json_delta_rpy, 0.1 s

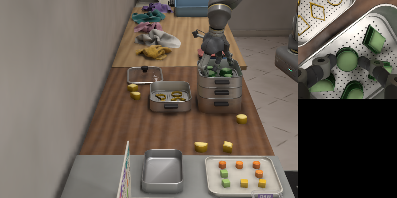R 444 -55 145, 3 -26 -96, -78 -61 14, 37, tips 0 -31 176, 30 109 169, 0 29 178, -30 109 169. Base. Camera 972 1703 788, -14 -91 -39, -99 16 -2

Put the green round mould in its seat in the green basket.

{"arm": {"position": {"x": 0.1, "y": 0.2, "z": 0.9}, "grip": 0.27, "thumb": {"thumb_x": 0.0, "thumb_y": -1.3, "thumb_z": -1.0}, "middle": {"middle_x": 0.0, "middle_y": 1.5, "middle_z": -1.0}}}
